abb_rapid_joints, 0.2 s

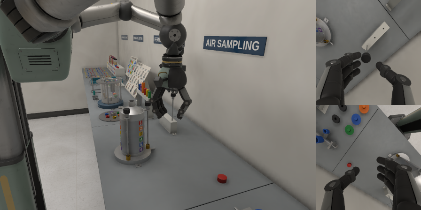R joints 120 55 -120 131 -76 9 28, 411 -262 296, 1 0 -100, -70 71 -1, 42, tips 0 -31 145, 23 29 147, 0 29 147, -23 28 146. L joints 106 19 -122 75 -69 21 5, 627 158 255, 0 1 -100, 78 62 0, 36, tips 0 28 145, 23 -26 146, 0 -26 147, -23 -27 146. Torso joints 855. Base. Camera 152 -817 527, 34 88 -32, 93 -36 2
T_ROB_R: MoveAbsJ [120.4,54.8,-119.6,131.1,-75.7,9.5,28.4], vmax, fine, tool0;
T_ROB_R: g_MoveTo 41.9;
T_ROB_R: Set_thumb [0.0,-30.7,144.9];
T_ROB_R: Set_index [23.0,28.5,146.8];
T_ROB_R: Set_middle [0.0,28.9,146.7];
T_ROB_R: Set_ring [-23.0,28.4,146.4];
T_ROB_L: MoveAbsJ [106.1,18.5,-121.6,75.0,-68.5,21.2,4.9], vmax, fine, tool0;
T_ROB_L: g_MoveTo 36.2;
T_ROB_L: Set_thumb [0.0,27.6,144.7];
T_ROB_L: Set_index [23.0,-25.7,146.1];
T_ROB_L: Set_middle [0.0,-26.3,146.6];
T_ROB_L: Set_ring [-23.0,-26.8,146.2];
Set_torso [855.2];
Set_base [0.0,0.0,0.0];

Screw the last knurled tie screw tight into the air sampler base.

T_ROB_R: g_MoveTo 42.3;
T_ROB_R: Set_thumb [0.0,-30.9,144.9];
T_ROB_R: Set_index [23.0,28.9,146.9];
T_ROB_R: Set_middle [0.0,28.7,147.1];
T_ROB_R: Set_ring [-23.0,28.6,146.4];
T_ROB_L: MoveAbsJ [105.1,19.3,-121.4,76.5,-67.7,19.7,5.7], vmax, fine, tool0;
T_ROB_L: g_MoveTo 37.0;
T_ROB_L: Set_thumb [0.0,28.4,144.4];
T_ROB_L: Set_index [23.0,-26.0,146.2];
T_ROB_L: Set_middle [0.0,-26.1,146.2];
T_ROB_L: Set_ring [-23.0,-27.0,146.3];
Set_base [0.1,-0.1,0.0];
